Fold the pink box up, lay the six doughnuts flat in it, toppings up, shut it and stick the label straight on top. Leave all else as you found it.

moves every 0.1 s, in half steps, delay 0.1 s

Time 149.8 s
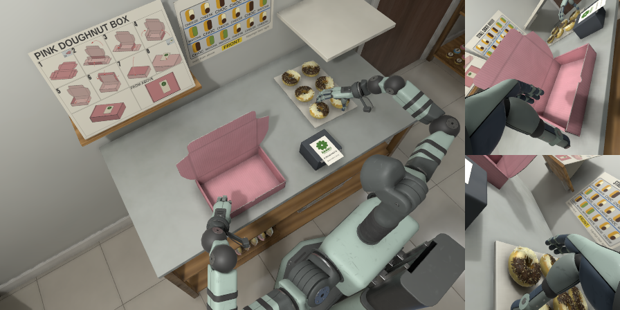C559 R586776471470595507407469522081t513481599i518598599m503598600r489598598e669744415 L480755344501598518493518402079t513507604i518416606m503415606r489414602e479737251

hold
hold
R482516502498500490500
R464532505496500478500
R458538507495500477500
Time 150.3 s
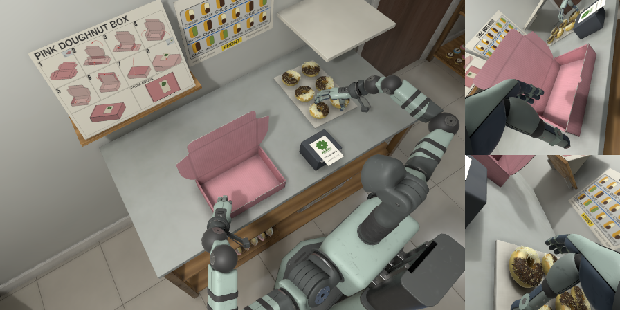C559 R583779472475597505406475522081t513481599i518598599m503598600r489598598e668741416 L481755344501598518493518402079t513507604i518416606m503415606r489414602e479737251

R464538503496500480500
R478538501499500486500
R490532500500500492500
R496518499499500496500
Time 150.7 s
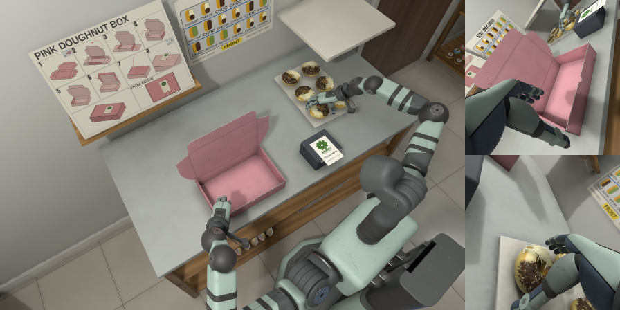C559 R576787473489599503403488522081t513481599i518598599m503598600r489598598e657733421 L480755344501598518493518402079t513507604i518416606m503415606r489414602e479737251

R500506500
hold
hold
Rt496497499i500494504m500492505r500493504
Rt496503502i500487505m500487504r500484505
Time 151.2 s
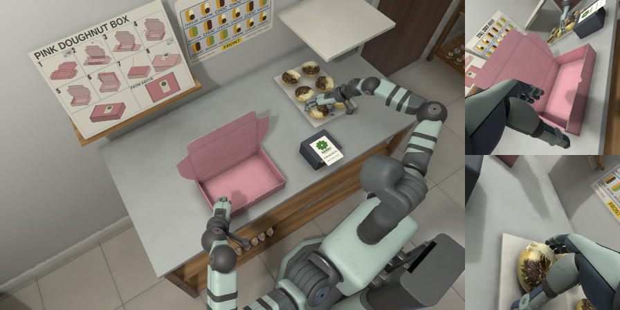C559 R576789473490599502403490522081t513481599i518597600m503597601r489598598e656732422 L480755344501598518493518402079t513507604i518416606m503415606r489414602e479737251

Rt497511505i500484505m500486503
Rt500515505i500491502m500490501r500491501
Rt502514504i500495501r500495500
hold
